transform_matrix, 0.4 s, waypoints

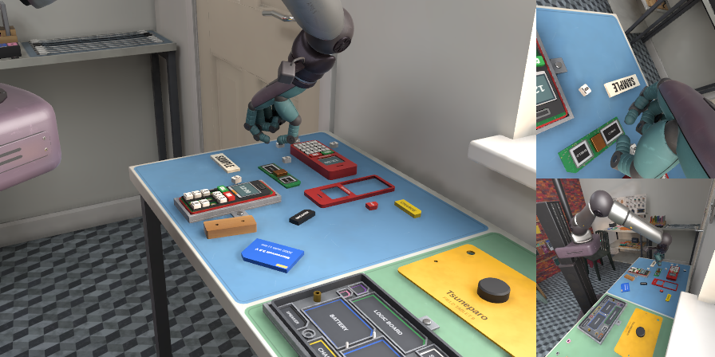R 581 -95 58, 11 -6 -99, -8 99 -6, 6, tips 18 31 106, 18 62 108, 6 44 74, -10 40 66, -22 39 59. Base. Camera -260 -647 450, 76 51 -41, 56 -83 0
matrix: -0.991 -0.080 0.109 0.581 -0.087 0.995 -0.056 -0.095 -0.104 -0.065 -0.993 0.058; gripper: 0.006; thumb: 0.018 0.031 0.106; index: 0.018 0.062 0.108; middle: 0.006 0.044 0.074; ring: -0.010 0.040 0.066; little: -0.022 0.039 0.059
base: 0.000 0.000 0.000

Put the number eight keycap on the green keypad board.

matrix: -0.858 0.480 0.182 0.768 0.471 0.877 -0.095 -0.122 -0.206 0.004 -0.979 0.043; thumb: 0.018 0.032 0.107; little: -0.021 0.039 0.059
